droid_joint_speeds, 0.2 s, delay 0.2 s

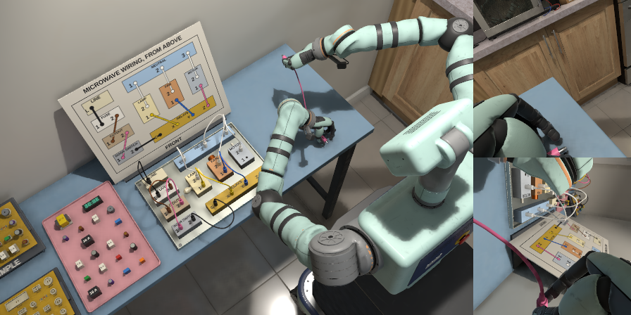R joints 98 61 -83 97 85 -30 -28, 634 -86 210, 77 0 -64, 1 100 0, 2, tips 13 28 105, 13 48 106, 6 38 54. L joints 59 12 -41 79 110 -101 8, 415 -84 17, -37 0 -93, 0 100 0, 11, tips 13 -23 104, 13 -56 105, 6 -37 62. Torso joints 234. Base. Camera -59 524 1289, 42 -23 -88, -58 -81 -6

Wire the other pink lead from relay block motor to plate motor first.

[0.06, 0.13, 0.04, 0.24, -0.08, -0.11, 0.24, 1.00, 0.000, 0.000, 0.000, 0.000, 0.000, 0.000, 0.000, 0.000, 0.000, 0.01, -0.01, -0.01, -0.02, 0.02, -0.01, 0.01, 0.86, 0.000, 0.000, 0.000, 0.000, 0.000, 0.000, 0.000, 0.000, 0.000, 0.000, 0.000, 0.000, 0.00]
